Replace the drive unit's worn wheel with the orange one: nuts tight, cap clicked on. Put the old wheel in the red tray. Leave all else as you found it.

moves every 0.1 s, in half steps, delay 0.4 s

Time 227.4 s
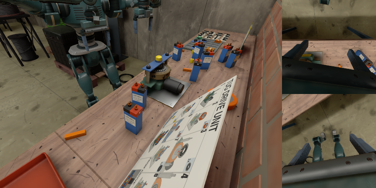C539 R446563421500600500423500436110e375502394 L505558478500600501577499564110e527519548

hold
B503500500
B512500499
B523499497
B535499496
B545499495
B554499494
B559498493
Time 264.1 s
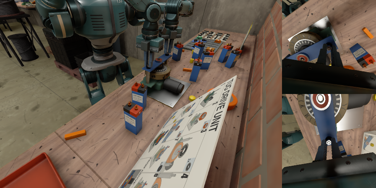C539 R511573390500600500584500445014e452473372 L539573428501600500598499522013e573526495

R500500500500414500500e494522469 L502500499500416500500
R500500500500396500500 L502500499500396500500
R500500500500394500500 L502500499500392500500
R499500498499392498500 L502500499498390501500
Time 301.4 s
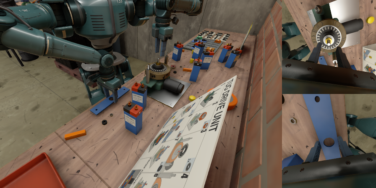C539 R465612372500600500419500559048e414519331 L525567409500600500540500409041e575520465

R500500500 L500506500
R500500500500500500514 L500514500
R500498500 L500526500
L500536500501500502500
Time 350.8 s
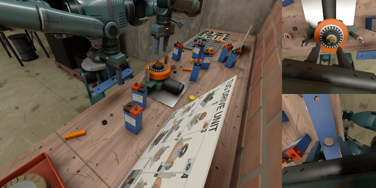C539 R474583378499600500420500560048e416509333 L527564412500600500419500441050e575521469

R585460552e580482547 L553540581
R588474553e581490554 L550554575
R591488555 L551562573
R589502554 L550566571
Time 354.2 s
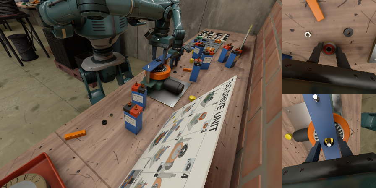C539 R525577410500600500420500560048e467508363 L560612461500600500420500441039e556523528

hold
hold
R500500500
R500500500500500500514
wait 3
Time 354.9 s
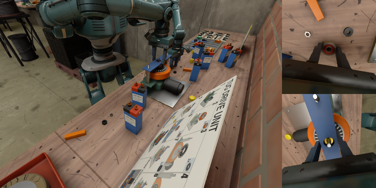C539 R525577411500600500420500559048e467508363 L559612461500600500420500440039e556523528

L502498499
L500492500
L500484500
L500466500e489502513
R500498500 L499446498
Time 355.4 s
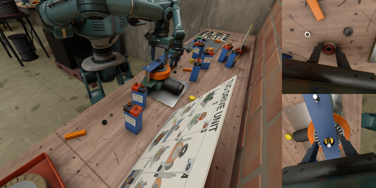C539 R525577410500600500420500559062e467508363 L559612461500600500420500440039e556523528

R500494500 L497428499
R500484500 L494414497
R500470500 L488410486500502500500
R498458496500500500476 L481414474
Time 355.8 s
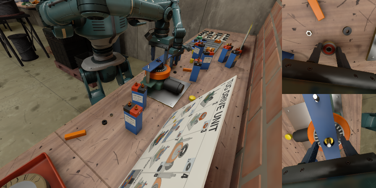C539 R525577410500600500420500559062e467508363 L560608461500600500420500440039e554523530

R493448490500496500500 L470420457
R482442480500490500500 L462426443
R469444464500484500500 L456432435
R457450450500478500500 L454436432
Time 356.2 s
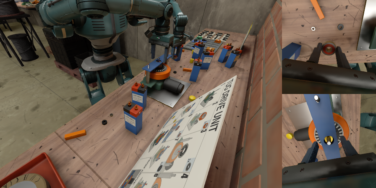C539 R525574411500600500420500560062e467506363 L558591459501600500419500441039e551522534

R448462437500472500500 L453436430
R439474429500468500500e463496465 L453440430e555486391
R432486421500466500500e420498441 L452448428e544478385
R431496419502466499500 L452458424e534478379
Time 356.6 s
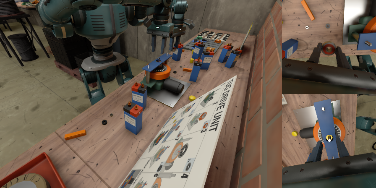C539 R522562406500600500416500554038e461501359 L551574448501600500419501441039e560524523

R431504419500466500500 L447472419501500502500e523478374
R433512423498466501500 L446484418
R436524423498468501500 L450494425
R438534427500468500500 L457498437
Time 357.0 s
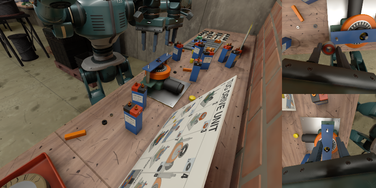C539 R509555391500600500406500533038e446499347 L541561433501600500419501441039e572521499

R440546430500466500500 L469500455
R440554432498466501500 L483500473
R443556433499468503500e426534485 L493500488
R443556433499466503500e425530491
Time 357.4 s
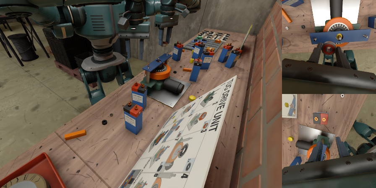C539 R495558374501600500400501508038e427504337 L529557416501600501420501441039e575517473

R443556433498466501500e427532496
R443558433500466500500e428534501
R446560438500466500500e437528505
R454566445498468501500
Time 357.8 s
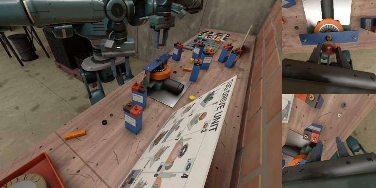C539 R482569358500600501401501483038e410512332 L525557409501600500420501441039e574516464

R465574457498468501500
R476582472500468500500
R488582486500470500500
R497572495498476501500
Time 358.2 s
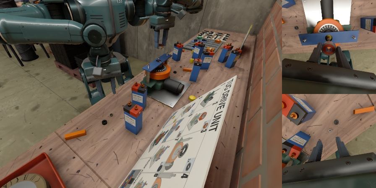C539 R470582344500600501409501459038e394519332 L525557409501600500419500441039e574517464

R500552500497482499500
R500532500499488498500
R499516498
hold
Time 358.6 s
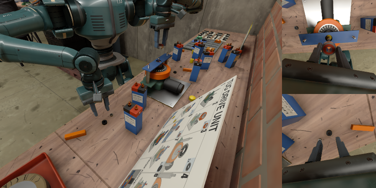C539 R464599337500600501421500439038e390526332 L525557409501600500419500441039e574517464

hold
R501498502
hold
L500506500
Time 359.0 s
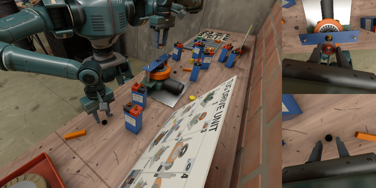C539 R464607337500600500428500431038e391530332 L525557409501600500419500441039e574517464

L500512500
L500522500
L502530499
L502536499
L502538499
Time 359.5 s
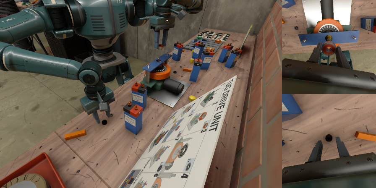C539 R464607337500600500427500431038e391530332 L525558409501600500419500441039e574517464

L502532499
L502526499
L500520500
L500518500
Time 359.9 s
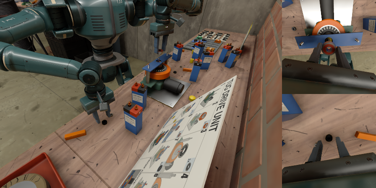C539 R464607337500600500427500431038e391530332 L525565409501600500419500441039e574520464

L500518500
L502520499
L502522499
L502524499
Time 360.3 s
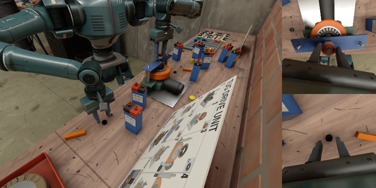C539 R464607337500600500427500431038e391530332 L525570409500600500419500441039e575523465

L502522499
L502518499
L502512499
L502514499
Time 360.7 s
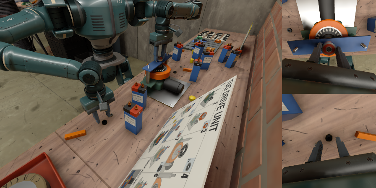C539 R464607337500600500427500431038e391530332 L525574409500600500419500441039e575525465

hold
hold
L502506499
L502502499501500502515
L502500499
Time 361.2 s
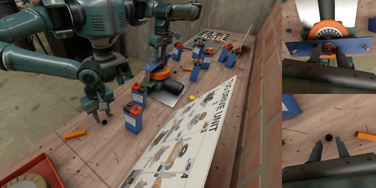C539 R464607337501600500427500431038e391530332 L525576409501600500419500441039e575526465

hold
hold
L500498500
L500492500
L500484500
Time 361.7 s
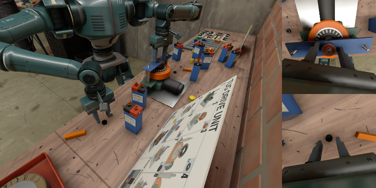C539 R464607337500600500427500431038e391530332 L525576409500600500419500441054e575527465

Re500498500 L501470502499498498500e500478500
L502460504500496500484
L508460511500492500500
L518466520500486500500
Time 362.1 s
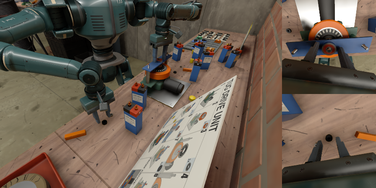C539 R464607337500600500427500431038e391530332 L525575409500600500419500441054e575526465

L530476529500476500500
L537488539500468500500
L542496543500464500500
L543500545500464500500
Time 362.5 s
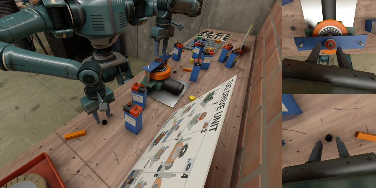C539 R464607337500600500427500431038e391530332 L526567410500600500422500437039e575522467

L544500547502462499500
L544500547502462499500
L544502547500462500500
L543504545500462500500
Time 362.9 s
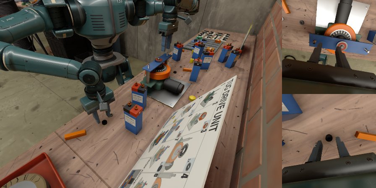C539 R464607337500600500427500431038e391530332 L535564419500600499439500421038e575521479

L542508543500464500500
L541516542500464500500
L537526539500462500500
L536534537500462500500
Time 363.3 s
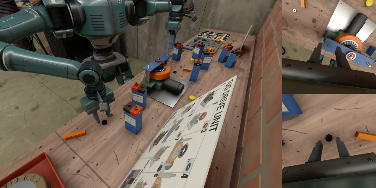C539 R464607337500600500427500431038e391530332 L544565429500600500465500406038e573522496

L534542534500464500500
L531548531500466500500
L525558525500472500500
L519572519502478499500
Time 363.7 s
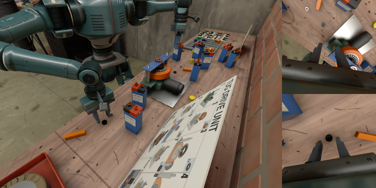C539 R464607337500600500427500431038e391530332 L553569438500600500492500400038e568523510

L512588509502488499500
L506596503500496500500
L503594501
L500580500
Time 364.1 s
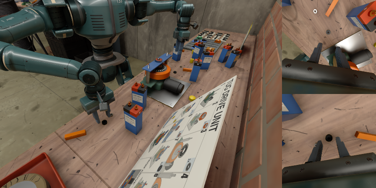C539 R464607337500600500427500431038e391530332 L559581444500600500516500401038e563524519

L500556500
L500534500
L500518500
hold
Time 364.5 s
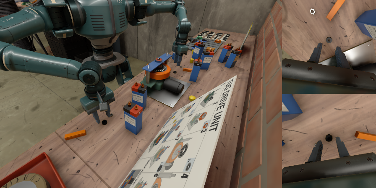C539 R464607337500600500427500431038e391530332 L560601445500600500519500402038e563526518

L500498500500498500500
L500498500
hold
hold
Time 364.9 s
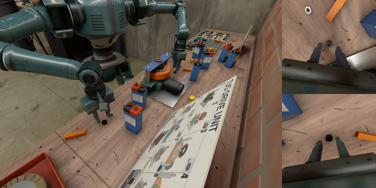C539 R464607337500600500427500431038e391530332 L560608445500600500519500402038e564528516

R500504500 L500504500
R500510500 L500510500
R502518499 L500518500
R502522499 L500522500
R500520500501500502500 L500522500
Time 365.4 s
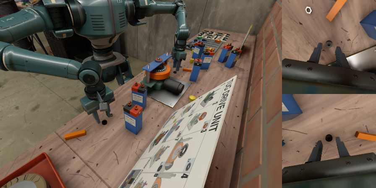C539 R464607337500600500427500431038e391530332 L560607445500600500520500402038e564528516

R499518498 L500520500
R500512500 L500514500
R500508500 L500508500
hold
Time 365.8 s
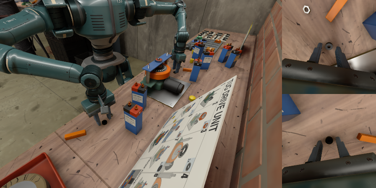C539 R464611337500600500427500431038e392531332 L560611445500600500520500402038e565528515

hold
R500500500500500500462 L502500499500500500462
hold
hold
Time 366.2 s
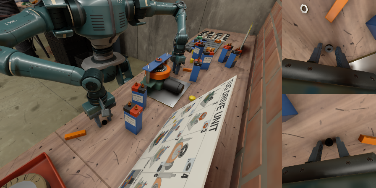C539 R464613337500600500427500431038e393532332 L560614445500600500520500402038e565529515

hold
hold
hold
hold
